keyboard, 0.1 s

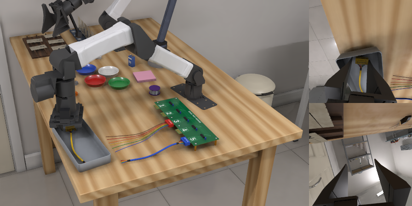R -434 656 1689, -62 34 -71, 74 -6 -67, 75. L -259 750 1121, -3 100 -3, 100 3 8, 42. Camera 767, 1 51 86, 100 -1 0

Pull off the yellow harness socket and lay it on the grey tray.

L> d1 r5
